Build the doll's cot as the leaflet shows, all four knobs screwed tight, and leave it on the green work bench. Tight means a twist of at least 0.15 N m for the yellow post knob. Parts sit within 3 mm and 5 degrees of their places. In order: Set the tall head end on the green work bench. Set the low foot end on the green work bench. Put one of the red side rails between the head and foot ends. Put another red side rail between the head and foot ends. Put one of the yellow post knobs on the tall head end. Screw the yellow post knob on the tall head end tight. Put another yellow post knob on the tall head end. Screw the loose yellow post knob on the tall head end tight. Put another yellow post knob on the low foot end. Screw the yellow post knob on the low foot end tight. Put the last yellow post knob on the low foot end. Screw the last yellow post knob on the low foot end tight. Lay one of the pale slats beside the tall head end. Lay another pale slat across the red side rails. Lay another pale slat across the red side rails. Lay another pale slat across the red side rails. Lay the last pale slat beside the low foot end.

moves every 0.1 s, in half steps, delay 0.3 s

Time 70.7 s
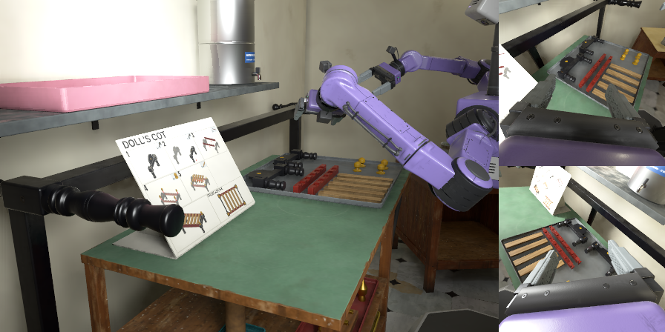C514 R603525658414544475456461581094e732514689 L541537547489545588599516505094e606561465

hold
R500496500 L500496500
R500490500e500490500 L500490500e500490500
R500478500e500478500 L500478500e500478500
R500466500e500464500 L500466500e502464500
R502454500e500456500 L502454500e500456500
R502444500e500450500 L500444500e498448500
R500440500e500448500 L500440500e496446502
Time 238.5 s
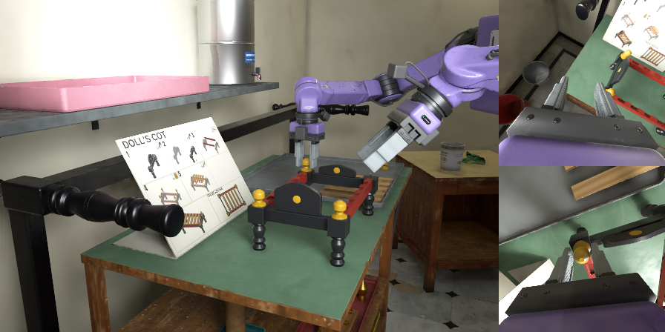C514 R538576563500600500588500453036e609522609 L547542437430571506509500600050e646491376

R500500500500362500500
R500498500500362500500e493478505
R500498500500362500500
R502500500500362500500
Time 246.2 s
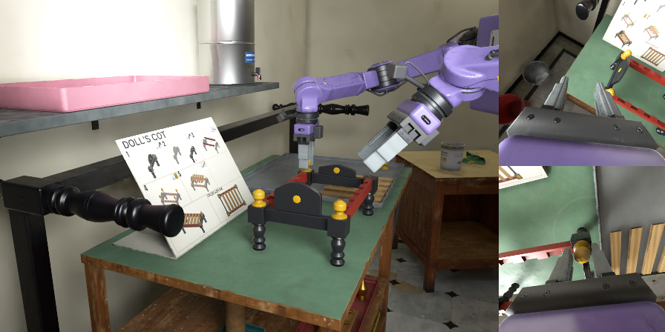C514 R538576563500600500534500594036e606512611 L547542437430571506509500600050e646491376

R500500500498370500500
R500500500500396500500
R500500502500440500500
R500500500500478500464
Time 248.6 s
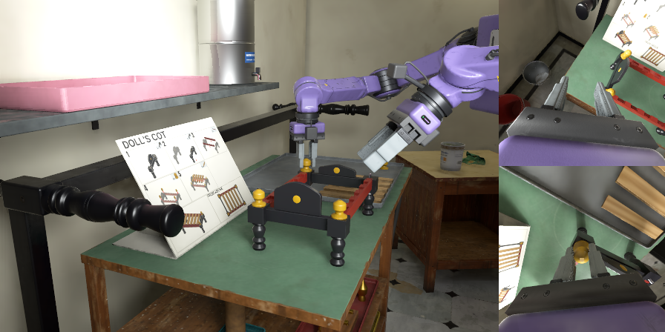C514 R538576563500600500600500500027e608519610 L547542437430571506509500600050e646491376

R500500500500632500500e507530485
R500500500500606500500
R502500500500562498500
hold
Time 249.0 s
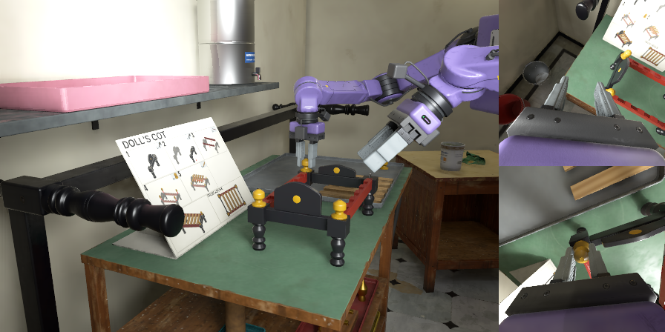C514 R538576563500600500574500433027e609522609 L547542437430571506509500600050e646491376

R502500500500504500500
hold
hold
R500500500
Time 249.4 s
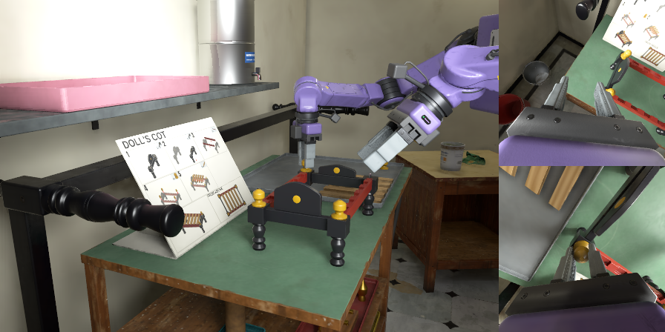C514 R538576563501600500536500407026e610525607 L547542437430571506509500600050e646491376

R500500500500500500518
hold
hold
hold
hold
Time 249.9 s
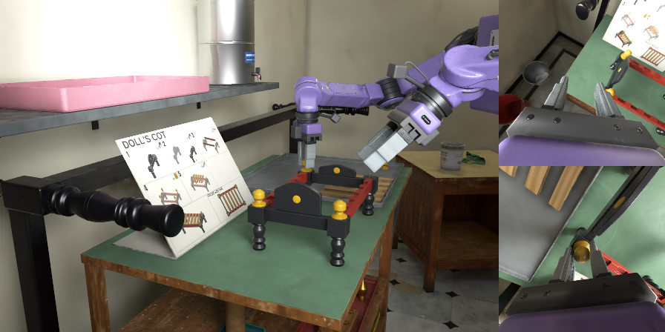C514 R538576563500600500535500407044e610526607 L547542437430571506509500600050e646491376

hold
R500486500
R504470502500498500500
R515450517500490500500
R533442537500480500504
R558454565500464500500
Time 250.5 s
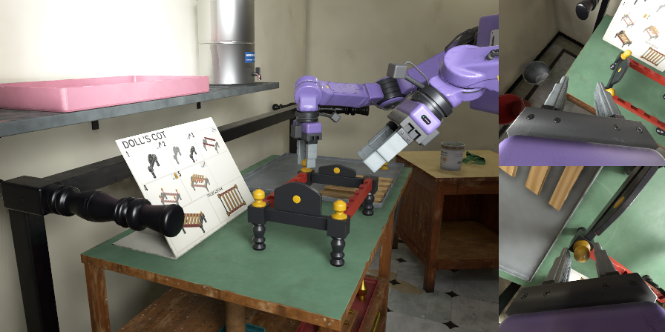C514 R538575563500600500536500407044e610525607 L547542437430571506509500600050e646491376

R580474589500448500500
R595496607500438498500e595440603
R601508611500436498500e606418600
R602516613500436498500e611408586
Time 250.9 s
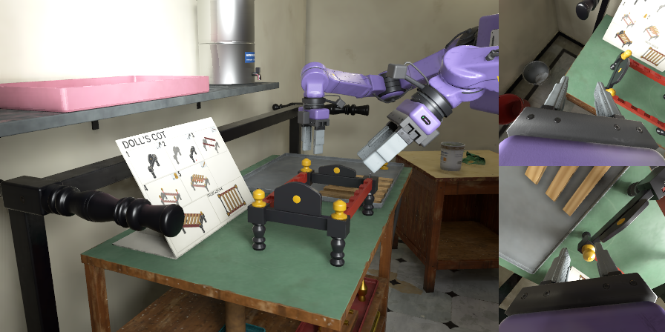C514 R547565574499600500554501416048e617519620 L547542436430571506509500600050e646491376

R603520611500436498500
R603522611500434498500
R603522611498434498500
R601524611500436498500
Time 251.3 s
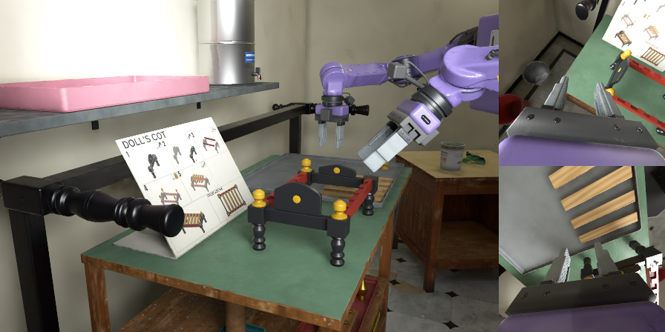C514 R565568594499600500583501445048e638503636 L547542437430571506509500600050e646491376

R601526611500436498500
R599528611500436498500
R599530611500436500500e569420488
R599530611500438500500e558430483
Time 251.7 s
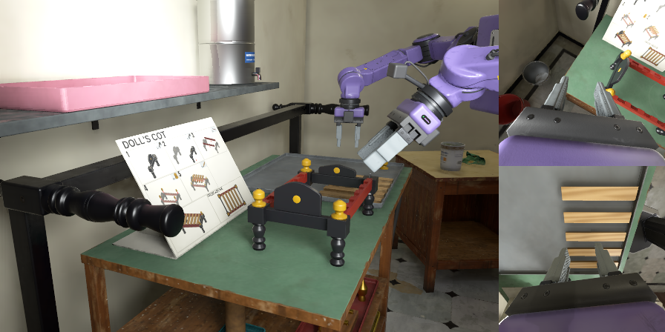C514 R582572613500600500598500478048e653490641 L547542437430571506509500600050e646491376

R599532609500438500500e548442482
R599534609500438500500e540460483
R597538609500436500500
R597542609500436500500
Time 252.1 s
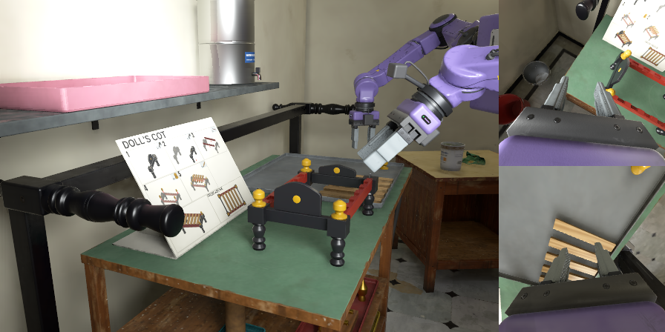C514 R602578636500600500597500524048e669472638 L547542437430571506509500600050e646491376

R593544605500438500500
R584546594502446500500
R571546579502454500500
R550538553502468500500
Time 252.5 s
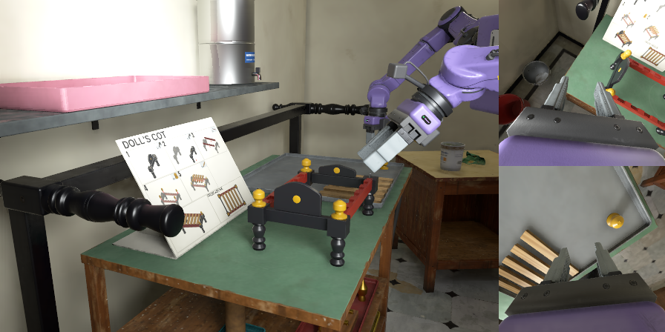C514 R620586656500600499580501560048e674470637 L547542437430571506509500600050e646491376

R529528531502480498500
hold
R504506504
R500500500500500500500e492498501
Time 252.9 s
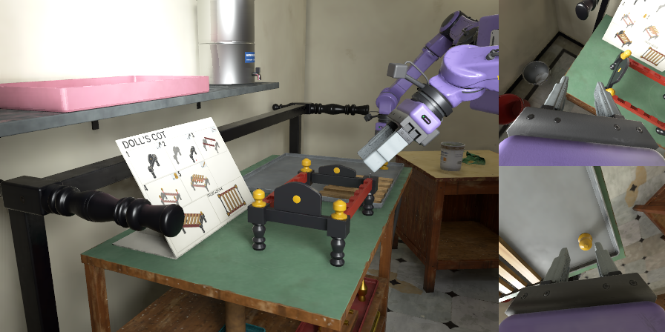C514 R630593667500600500564500577048e675474638 L547542437430571506509500600050e646491376

hold
hold
hold
R498508498
